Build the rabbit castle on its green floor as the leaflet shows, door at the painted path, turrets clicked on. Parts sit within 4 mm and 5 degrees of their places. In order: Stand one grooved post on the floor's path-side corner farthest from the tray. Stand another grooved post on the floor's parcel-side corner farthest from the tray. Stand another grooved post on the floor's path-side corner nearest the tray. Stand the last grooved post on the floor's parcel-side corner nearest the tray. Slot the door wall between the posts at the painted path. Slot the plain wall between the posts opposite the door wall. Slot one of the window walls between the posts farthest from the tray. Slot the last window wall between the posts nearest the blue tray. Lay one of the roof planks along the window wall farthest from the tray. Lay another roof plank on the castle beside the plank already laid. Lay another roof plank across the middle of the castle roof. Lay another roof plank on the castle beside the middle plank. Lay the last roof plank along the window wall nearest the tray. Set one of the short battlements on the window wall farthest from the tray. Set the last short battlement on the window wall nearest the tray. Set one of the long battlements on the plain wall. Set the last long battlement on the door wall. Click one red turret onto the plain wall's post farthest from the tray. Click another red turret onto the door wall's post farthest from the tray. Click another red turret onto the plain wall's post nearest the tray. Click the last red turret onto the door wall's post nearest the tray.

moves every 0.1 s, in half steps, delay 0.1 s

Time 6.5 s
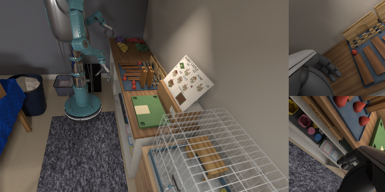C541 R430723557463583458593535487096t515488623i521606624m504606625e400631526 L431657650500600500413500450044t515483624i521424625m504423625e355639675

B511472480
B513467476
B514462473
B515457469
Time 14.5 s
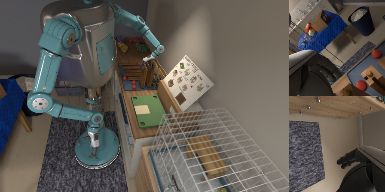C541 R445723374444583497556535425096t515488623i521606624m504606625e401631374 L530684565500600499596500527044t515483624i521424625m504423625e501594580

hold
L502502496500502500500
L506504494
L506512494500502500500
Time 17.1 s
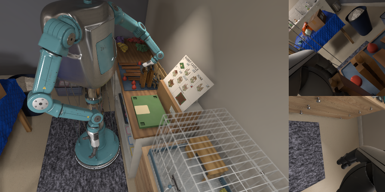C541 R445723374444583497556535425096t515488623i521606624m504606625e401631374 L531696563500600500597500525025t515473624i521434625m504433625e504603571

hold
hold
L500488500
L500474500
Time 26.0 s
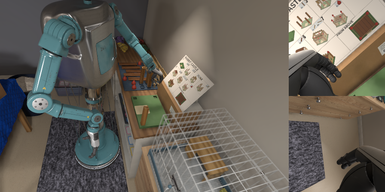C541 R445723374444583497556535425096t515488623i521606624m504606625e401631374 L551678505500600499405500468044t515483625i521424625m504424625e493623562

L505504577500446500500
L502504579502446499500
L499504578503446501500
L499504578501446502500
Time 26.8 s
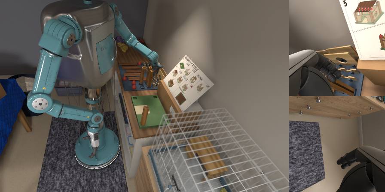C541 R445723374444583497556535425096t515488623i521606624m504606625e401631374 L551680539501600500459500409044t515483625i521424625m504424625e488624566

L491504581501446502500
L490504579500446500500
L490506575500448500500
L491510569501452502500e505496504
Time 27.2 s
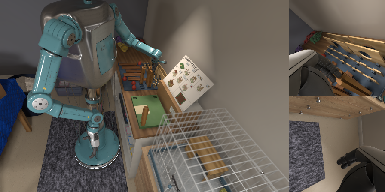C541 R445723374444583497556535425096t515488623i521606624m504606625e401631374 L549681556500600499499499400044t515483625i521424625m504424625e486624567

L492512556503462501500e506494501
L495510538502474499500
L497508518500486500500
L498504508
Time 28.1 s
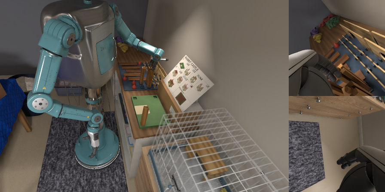C541 R445723374444583497556535425096t515488623i521606624m504606625e401631374 L548683568500600500525500403044t515483625i521424625m504424625e487623567

L503528501
L503536501502500499500
L502540499
L500538500
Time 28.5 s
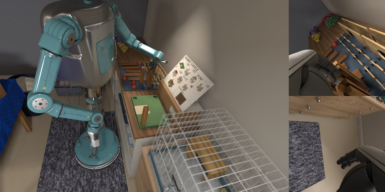C541 R445723374444583497556535425096t515488623i521606624m504606625e401631374 L548690568500600500525500403044t515483625i521424625m504424625e487624565

L500530500
L500520500
L500510500
hold
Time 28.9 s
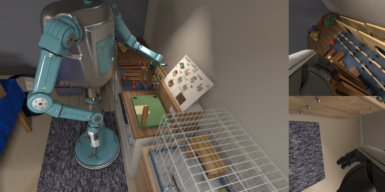C541 R445723374444583497556535425096t515488623i521606624m504606625e401631374 L548696568500600501525501403044t515483625i521424625m504424625e488626562

hold
Lt500496500i500503500m500503500
Lt500491500i500509500m500508500
Lt500487500i500512500m500512500
Lt500488500i500512500m500512500
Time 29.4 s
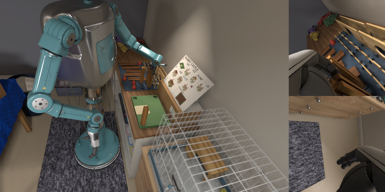C541 R445723374444583497556535425096t515488623i521606624m504606625e401631374 L548696568500600501525500403034t515478625i521429626m504429625e488626562

Lt501492498i500505499m500502499
Lt502479493i500511496m500504497
Lt504466486i499518492m500508495
Li499520492
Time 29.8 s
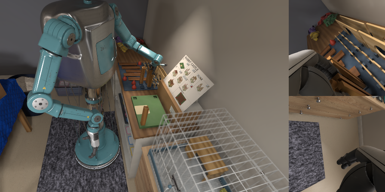C541 R445723374444583497556535425096t515488623i521606624m504606625e401631374 L548696568500600501525500403026t515473624i521432625m504432625e488626562

Lt504467487i499523492m500513496
Lt503468487i499524492
hold
L500498500t503467486
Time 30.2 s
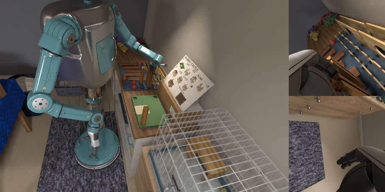C541 R445723374444583497556535425096t515488623i521606624m504606625e401631374 L548696568500600501525501403024t515472624i520433625m504433625e488626562

L500488500
L500474500
L500456500
L499440498500502500500
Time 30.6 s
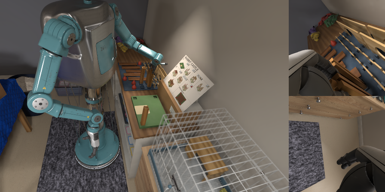C541 R445723374444583497556535425096t515488623i521606624m504606625e401631374 L548692568500600501525500403024t515472624i520433625m504433625e487626563

L503432489500510500500
L507434477498518501500e504482526
L511450460498530501500
L515464448500540500500
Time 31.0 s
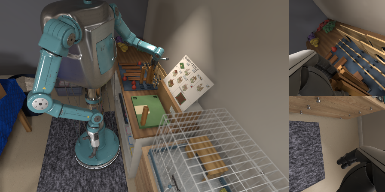C541 R445723374444583497556535425096t515488623i521606624m504606625e401631374 L549678564501600500515500401024t515472624i520432625m504433625e487623568

L518472437500548500500
L519478432500554500500
L521480431500554500500
L521480431498554501500
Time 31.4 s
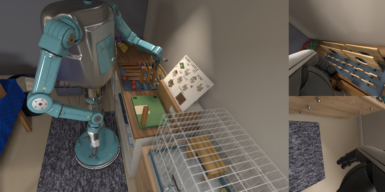C541 R445723374444583497556535425096t515488623i521606624m504606625e401631374 L553673550501600500478501402024t515472624i520432625m504433625e488621569

L520480429498554501500t502467486m501512495
L518480430500554500500e516488499
L518482430500554500500
L521480431498554501500
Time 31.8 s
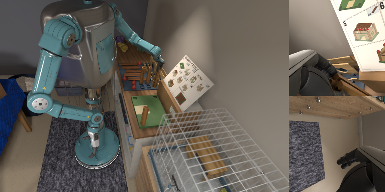C541 R445723374444583497556535425096t515488623i521606624m504606625e401631374 L557668535500600501441501419024t515472624i520432625m504433625e491620568

L521480431498554501500
L519480432499556498500
L519480432499556498500
L521478431498554501500
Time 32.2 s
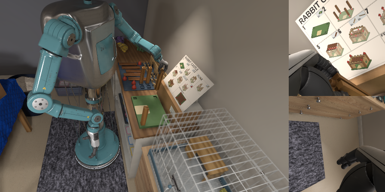C541 R445723374444583497556535425096t515488623i521606624m504606625e401631374 L561664520500600500413500450024t515472624i520432625m504433625e495618567

L520480429498554501500
L520480429499554498500e524484490
L518480430499554498500
L519480432498554501500
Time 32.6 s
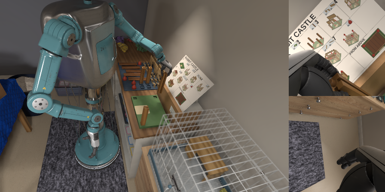C541 R445723374444583497556535425096t515488623i521606624m504606625e401631374 L566660505500600500401500488024t515472624i520433625m504433625e500615564

L519480432498554501500t502468487
L521478431500554500500
L521480431500554500500
L519480432498554501500
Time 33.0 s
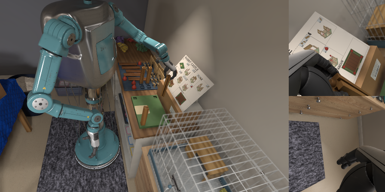C541 R445723374444583497556535425096t515488623i521606624m504606625e401631374 L570656490500600501404499529024t514472624i520433625m504433625e506612559

L518480430497554499500
L520480429499554498500
L521478431500554500500
L519480432500556500500
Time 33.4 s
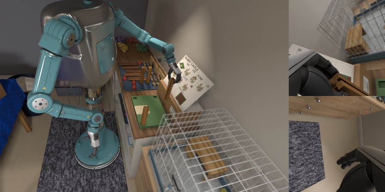C541 R445723374444583497556535425096t515488623i521606624m504606625e401631374 L574652475500600500424499564024t514472624i520433625m504433625e513609550

L519480432500556500500
L519480432500554500500
L518480437499550498500
L516484446499542498500
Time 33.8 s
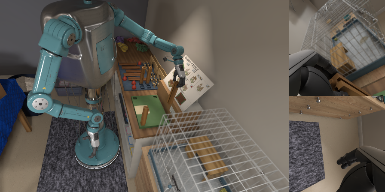C541 R445723374444583497556535425096t515488623i521606624m504606625e401631374 L578648460499600501455499589024t514472624i520433625m504433625e520603536

L513488459500532500500
L508492474500520500500
L503496489501510497500
hold
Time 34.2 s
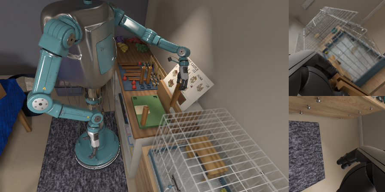C541 R445723374444583497556535425096t515488623i521606624m504606625e401631374 L580645452499600500475499597024t514472624i520433625m504433625e523597522

hold
L500500500
hold
R500508500e495510508 L500506500e499508498
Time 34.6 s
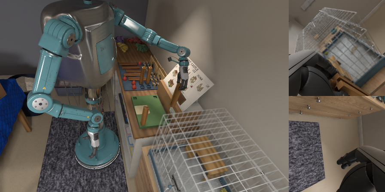C541 R445723374444583497556535425096t515488623i521606624m504606625e401631374 L580645452500600501475499597024t514472624i520433625m504433625e523597521

R500518500e491526515 L500518500e497526495
R500532500e488540519 L500532500e496544493
R500542500e489548521 L500544500e496552493
R498552501e494552525 L500552500e495556491
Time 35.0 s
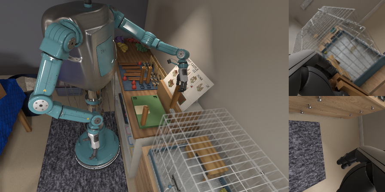C541 R445728374444583497556535425096t515488623i521606624m504606625e400636377 L580651452500600501475499597024t514472624i520433625m504433625e522602520

R500548500e495548519 L500548500e496552493
R500542500e495544515 L500542500e500546496
R500540500e496544512 L500540500e501544497
R498542501e496544512 L500540500e501546497
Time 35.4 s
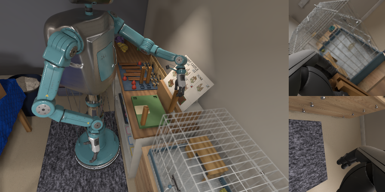C541 R445738374444583497556535425096t515488623i521606624m504606625e399646381 L580661452500600501475499597024t514472624i520433625m504433625e521613519

R500538500e495542510 L500536500e502546499
R500538500e496542509 L500536500e502546499
R500538500e497544511 L500538500e502546499
R500538500e496544512 L500540500e502546499
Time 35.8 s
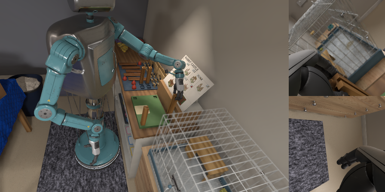C541 R445747374444583497556535425096t515488623i521606624m504606625e398656384 L580669452500600501475499597024t514472624i520433625m504433625e521623519

R500540500e496544512 L499540498e501548497
R500542500e497544514 L500540500e501550497
R500540500e496544517 L498540501e502550499
R500536500e493544519 L498534501e502548499
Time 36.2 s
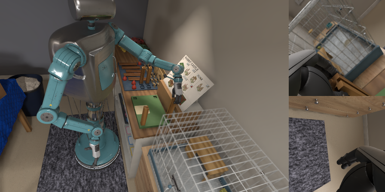C541 R445756374444583497556535425096t515488623i521606624m504606625e397665386 L580678452500600501475499597024t514472624i520433625m504433625e521634519

R500526500e490542518 L500526500e504544500
R500514500e491528520 Le502528496
Re495510515
hold
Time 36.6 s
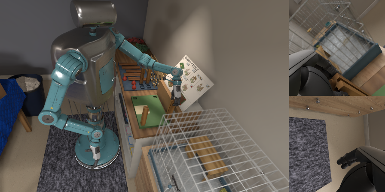C541 R445760374444583497556535425096t515488623i521606624m504606625e395673390 L580683452500600501475499597024t514472624i520433625m504433625e522643519

hold
hold
L500502500
L500508500
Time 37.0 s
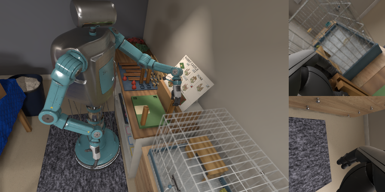C541 R445760374444583497556535425096t515488623i521606624m504606625e395673391 L580683452500600501475499597024t514472624i520433625m504433625e521643519

L498514501
L498518501
L498520501
L497520499498500501500
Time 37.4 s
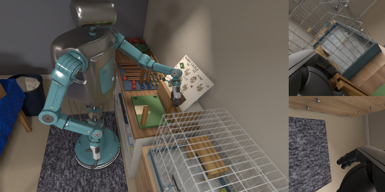C541 R445761374444583497556535425096t515488623i521606624m504606625e395673391 L580686452500600501475499597024t514472624i520433625m504433625e521644519

L497516499
L500508500
hold
L500500500
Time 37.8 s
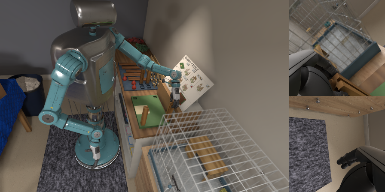C541 R445761374444583497556535425096t515488623i521606624m504606625e395673391 L580689452500600500475500597024t514472624i520433625m504433625e520645518

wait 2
L500500500500502500500
L500502500498502501500
L498502501498502501500
L498504501498502501500
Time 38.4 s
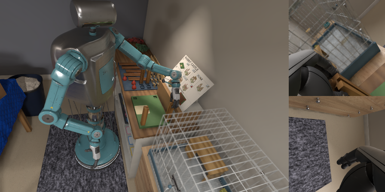C541 R445761374444583497556535425096t515488623i521606624m504606625e395673391 L580689452499600499476501597024t514472624i520433625m504433625e520645518

L500506500
L500508500
L500508500
L500510500
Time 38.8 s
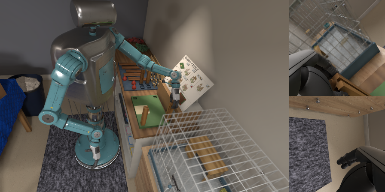C541 R445761374444583497556535425096t515488623i521606624m504606625e395673391 L580690452499600499477501597024t514472624i520433625m504433625e520645518

L499510498
L500510500
L500508500
L500508500
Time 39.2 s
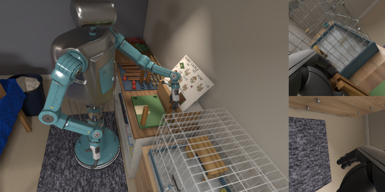C541 R445761374444583497556535425096t515488623i521606624m504606625e395673391 L580692452499600499477501597024t514472624i520433625m504433625e520646518

L500510500
L500510500
hold
hold
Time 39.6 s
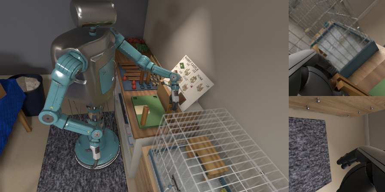C541 R445761374444583497556535425096t515488623i521606624m504606625e395673391 L580694452499600498477501597024t514472624i520433625m504433625e519646517

L500500500
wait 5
Lt501483495i501512496m500507497
Lt501500500i500501500m500501500
Lt500501500i500499500m500499500
L498500501500502500500t500501500i499498500m500498500
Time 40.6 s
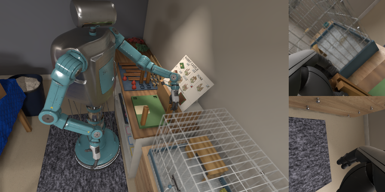C541 R445761374444583497556535425096t515488623i521606624m504606625e395673391 L580694452499600499477501597026t514474624i520433625m504432625e519646517

Lt500501500i499498500m500497500
Lt500501500i500497500m500497500
Lt500509500i500491500m500492500
Lt501508500i501492500m500494500
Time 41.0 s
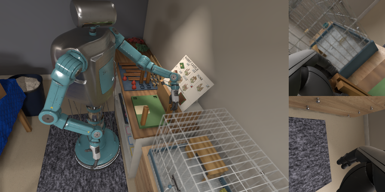C541 R445761374444583497556535425096t515488623i521606624m504606625e395673391 L579694452499600499478501598031t514476625i519430625m504429625e519646517

Li501495500
Lt501502500i501500500
hold
hold
L502494499
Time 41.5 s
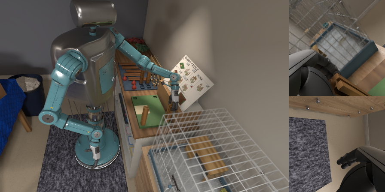C541 R445761374444583497556535425096t515488623i521606624m504606625e395673391 L579694452499600499478501598045t515483625i521423626m504423625e519646517

L500484500
L499466498
L500446500
L497434507
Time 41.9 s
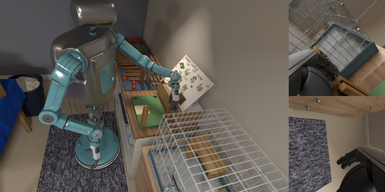C541 R445761374444583497556535425096t515488623i521606624m504606625e395673391 L579690452499600499478501598045t515483625i521423626m504423625e520646518

L491434520500502500500
L481448538500504500500
L470468558500506500500
L460488576501508502500
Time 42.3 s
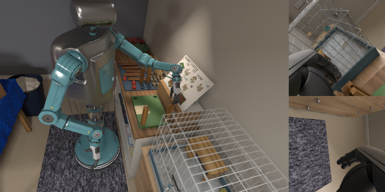C541 R445761374444583497556535425096t515488623i521606624m504606625e395673391 L577677456500600499479501598045t515483625i521423626m504423625e521644524

L453502588501510502500
L450508594501510502500
L449510597501512502500
L449512597500512500500
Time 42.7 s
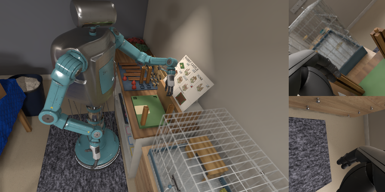C541 R445761374444583497556535425096t515488623i521606624m504606625e395673391 L568676474500600499486501599045t515483625i521423626m504423625e516650541

L449512597500512500500
L452510590501510502500
L457508583501508502500
L465508566503508501500
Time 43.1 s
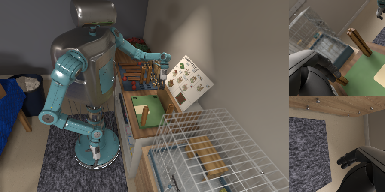C541 R445761374444583497556535425096t515488623i521606624m504606625e395673391 L557678494500600499494501600045t515483625i521423626m504423625e506652560

L476506545
L488504526501504502500
hold
hold
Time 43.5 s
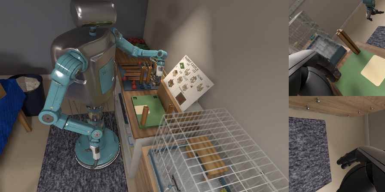C541 R445761374444583497556535425096t515488623i521606624m504606625e395673391 L552679505500600500498500600045t515483625i521423626m504423625e500651569

hold
B498503502
B494512509
B488525518
